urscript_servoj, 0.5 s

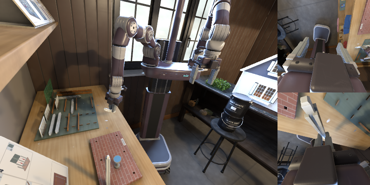R joints 44 51 17 107 -53 14 42, 268 -448 961, -18 -10 -98, -53 -83 18, 13. L joints -28 21 5 99 0 55 28, 415 0 1243, 0 0 -100, 0 -100 0, 94. Torso joints 898. Base. Camera 949 -423 1448, -87 17 -46, 14 98 11
servoj([0.7605, 0.8950, 0.2969, 1.8642, -0.9269, 0.2481, 0.7375]) # right
rq_move(219) # right
servoj([-0.4871, 0.3712, 0.0892, 1.7303, -0.0009, 0.9521, 0.4876]) # left
rq_move(0) # left
set_torso([0.898])
set_base([0.000, 0.000, 0.0000])

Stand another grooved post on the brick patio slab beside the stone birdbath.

servoj([0.4321, 0.6280, 0.8376, 1.4288, -1.2088, 0.2624, 1.5354]) # right
rq_move(254) # right
servoj([-0.4884, 0.3705, 0.0893, 1.7308, -0.0005, 0.9517, 0.4887]) # left
set_base([0.000, 0.000, -0.0001])
